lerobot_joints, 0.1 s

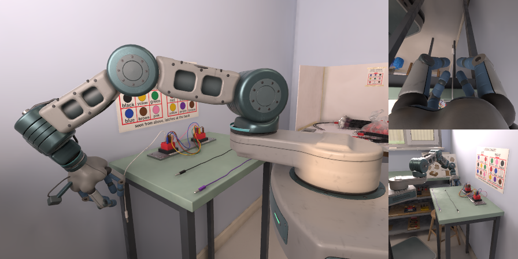R joints 24 -46 70 60 56 62 40, 627 -78 791, -20 -49 -85, 45 -81 37, 28, tips 0 -23 157, 24 0 158, 0 24 158, -23 0 157. Torso joints 578. Base. Camera 239 434 1120, 22 -95 -22, -98 -22 -4
{"j1.pos": 24.1, "j2.pos": -45.8, "j3.pos": 69.6, "j4.pos": 60.0, "j5.pos": 55.9, "j6.pos": 62.3, "j7.pos": 39.6, "grip.pos": 18, "thumb_x.pos": 0.0, "thumb_y.pos": -23.4, "thumb_z.pos": 157.4, "index_x.pos": 23.6, "index_y.pos": 0.0, "index_z.pos": 157.5, "middle_x.pos": 0.0, "middle_y.pos": 23.7, "middle_z.pos": 157.8, "ring_x.pos": -23.4, "ring_y.pos": 0.0, "ring_z.pos": 157.4, "t1.pos": 578.1, "forward.pos": 0.0, "left.pos": 0.0, "turn_left.pos": 0.0}

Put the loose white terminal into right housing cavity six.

{"j1.pos": 24.3, "j2.pos": -45.8, "j3.pos": 70.6, "j4.pos": 59.2, "j5.pos": 55.3, "j6.pos": 62.2, "j7.pos": 41.4, "grip.pos": 17, "thumb_x.pos": 0.0, "thumb_y.pos": -23.8, "thumb_z.pos": 157.5, "index_x.pos": 24.1, "index_y.pos": 0.0, "index_z.pos": 157.9, "middle_x.pos": 0.0, "middle_y.pos": 23.8, "middle_z.pos": 157.7, "ring_x.pos": -24.2, "ring_y.pos": 0.0, "ring_z.pos": 157.5, "t1.pos": 578.1, "forward.pos": 0.0, "left.pos": 0.0, "turn_left.pos": 0.0}
